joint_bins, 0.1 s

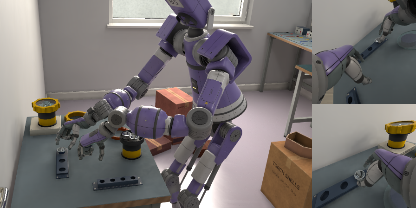R joints 57 5 -45 70 -17 -61 117, 657 -25 43, 53 41 -75, 61 -79 0, 32, tips 15 14 125, 15 79 125, 6 43 74, -10 40 66. L joints 67 37 -54 87 47 -54 19, 587 141 62, 1 -6 -100, -92 38 -3, 40, tips 15 -9 125, 15 -85 126, 6 -44 75, -10 -41 66. Torso joints 465. Base. Camera 880 1245 794, -42 -82 -40, -90 43 6

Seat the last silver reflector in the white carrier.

130 126 128 121 127 132 130 83 128 130 128 128 127 128 128 128 128 128 128 128 128 128 128 128 128 128 128 106 128 128 128 128 128 128 128 128 128 128 128 128 128 128 128 128
